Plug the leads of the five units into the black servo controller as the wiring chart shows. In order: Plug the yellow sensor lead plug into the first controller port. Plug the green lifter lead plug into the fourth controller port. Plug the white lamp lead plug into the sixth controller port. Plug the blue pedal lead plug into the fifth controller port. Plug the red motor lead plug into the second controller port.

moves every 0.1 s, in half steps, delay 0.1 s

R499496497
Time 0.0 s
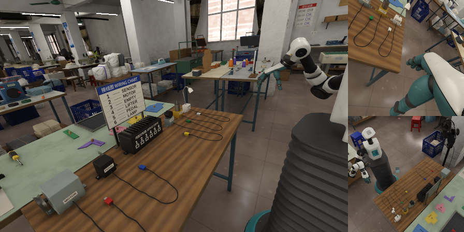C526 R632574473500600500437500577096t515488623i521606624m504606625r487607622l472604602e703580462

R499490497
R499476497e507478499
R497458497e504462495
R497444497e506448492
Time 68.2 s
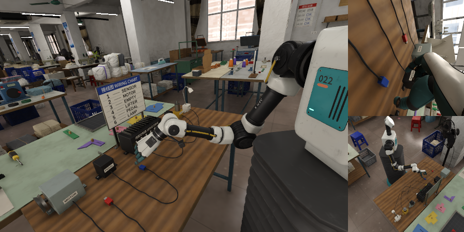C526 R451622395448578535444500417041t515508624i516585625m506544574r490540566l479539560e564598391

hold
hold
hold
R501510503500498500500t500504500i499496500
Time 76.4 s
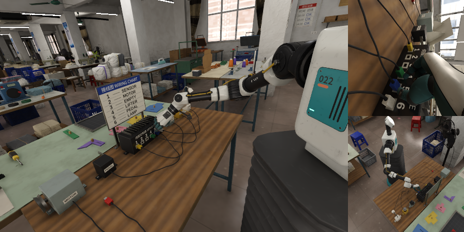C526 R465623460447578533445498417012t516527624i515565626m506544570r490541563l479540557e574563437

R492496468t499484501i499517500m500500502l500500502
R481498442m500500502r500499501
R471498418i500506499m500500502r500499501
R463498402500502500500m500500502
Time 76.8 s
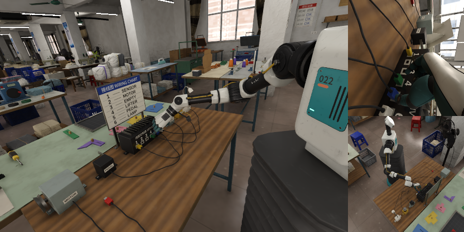C526 R463623453447578533445498417035t515513625i514581626m506544572r490540565l478540559e575566436

R461498392
R460498390503502499500
R460498390503502499500
R459498391
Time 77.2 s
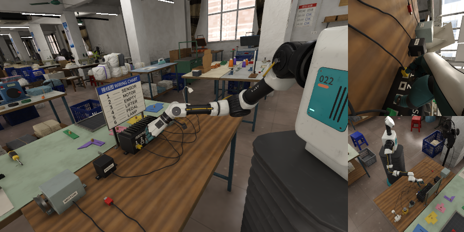C526 R455623433448578534444499417036t515511625i515582625m506544574r490540566l478540559e571579425

R461498392500502500500
R459498391
R460500390502502501500
R459500391502502501500
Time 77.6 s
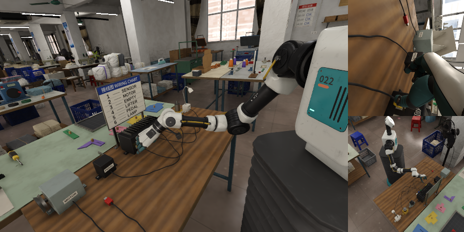C526 R447623412449579535443499418036t515511625i515582625m506544574r490540566l478540559e563591407

R462500390
R461498392500502500500
R463498393
R461498392501502498500
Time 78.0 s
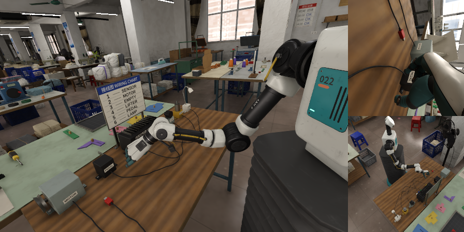C526 R440624391449578536441499419036t515511625i515582625m506544574r490540566l478540559e555596385

R462498390503502499500
R463500393
R463504393
R464510400500502500500
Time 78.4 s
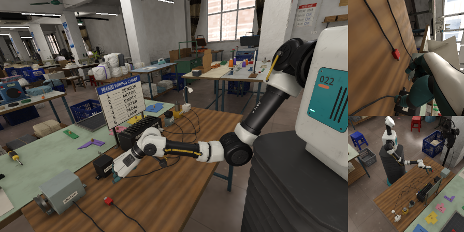C526 R433625372450578537441500420036t515511625i515582625m506544574r490540566l478540559e547595365

R467518408
R474522422
R481518442
R489510465
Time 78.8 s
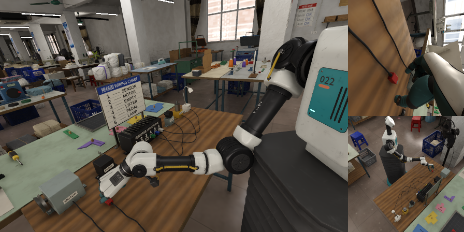C526 R426629353451579538440501420036t515511625i515582625m506544574r490540566l478540559e541590352

R496502483
hold
hold
hold
hold
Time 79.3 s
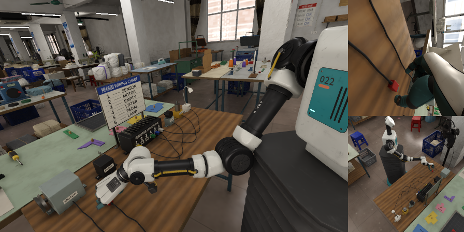C526 R425630350451579537440500420036t515511625i515582625m506544574r490540566l478540559e540588349

hold
hold
R502496501
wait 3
R501504503499496502500t500511499i500488500
R500512506499490502500
R498524510500486500500t500512500i500488500
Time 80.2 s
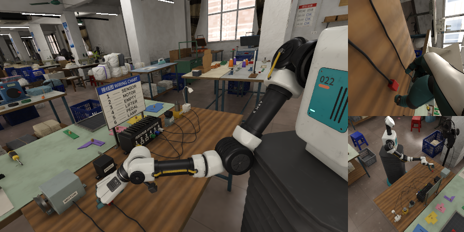C526 R424630350450578537440500420032t515514625i515579625m506544574r490540566l478540559e540588350

R494528508500486500500t501510500i501488500
R495528507t500509500i501489500
R496522505500496500500t500510500i500495500
R500510500t500503500i500496500
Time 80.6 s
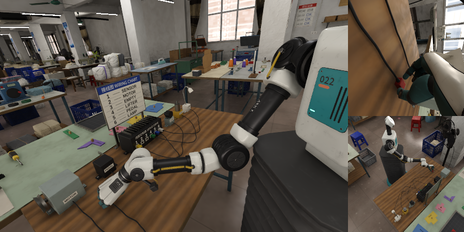C526 R424635352448579533447500415012t515527624i515564625m506544574r490540566l478540559e538588354

R501502498t501502499i501495499
Rt502509497i502487496m500500498r500501498l501500498
Rt502517494i503481492m500500497r500500497
Rt502518494i503481493m500500497r500500497l501500497
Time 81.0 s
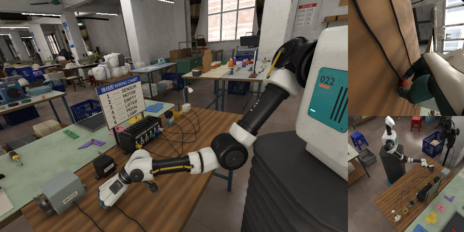C526 R423637352447578532448500415007t515530624i515561626m506544573r490540565l479540559e537587354

R504500500t502520494i503481493m500500497r500500497
Rm500500497r500500497l500500498
Rm500500497r500500497l500500498
Ri504480492m500500497r500500497l500501498
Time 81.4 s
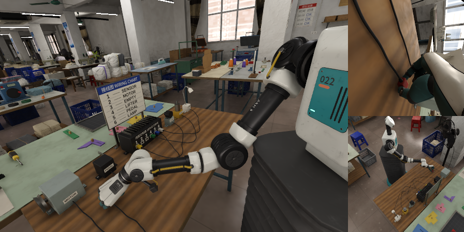C526 R423637352447578532448500415006t515531624i516560625m506544569r490540561l479540555e537588354

R503490499
R503470499m500500497r500501498l500501498
R507446505
R512426518t503519493i501480492m500500497r500501498l500501498
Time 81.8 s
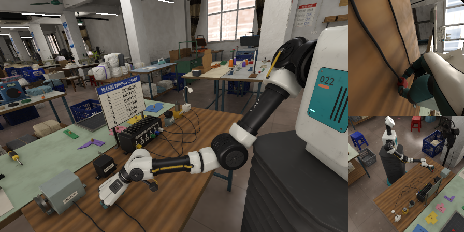C526 R423636353447579532448500415006t514531624i518560625m507544566r490540558l479541553e538588354

R524434545
R538456575
R549480595t504519494m500501499r499502499
R552490602499502502500
